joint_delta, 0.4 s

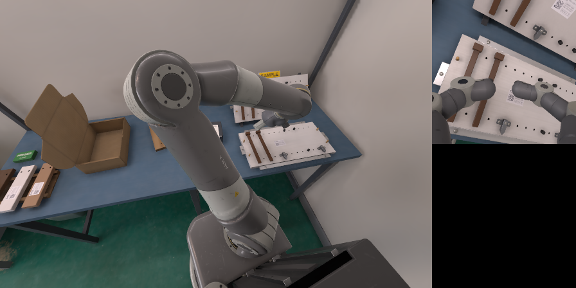R joints -42 37 -106 136 63 63 -48, 425 -308 206, 52 -24 -82, 9 -94 32, 19, tips 0 -23 158, 30 124 157, 0 20 160, -30 125 157. Torso joints 735. Base. Head -23 53. Camera 9 127 746, 56 -23 -79, -39 -92 0

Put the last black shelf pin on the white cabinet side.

R307576344528417618414500t500499500i500500500m500500500r500500500 B500500500 E501500
